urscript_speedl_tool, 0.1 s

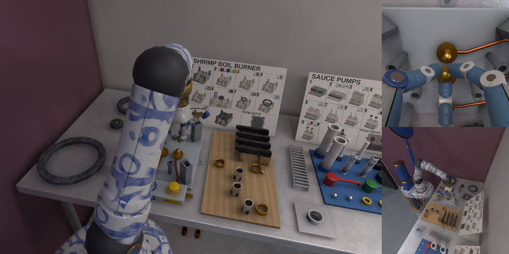R -9 591 675, 1 100 0, -64 1 -77, 11, tips 0 -14 146, 12 6 146, -11 7 146. Base. Camera 701, 4 62 78, 100 -6 0

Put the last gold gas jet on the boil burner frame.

speedl(in_tool([-0.253, 0.068, -0.008, 0.01, -0.03, -1.71]), a=5)
rq_move(255)
set_thumb([0.000, 0.000, 0.000])
set_index([0.000, 0.000, 0.000])
set_middle([0.000, 0.000, 0.000])
set_base([0.000, 0.000, 0.00])
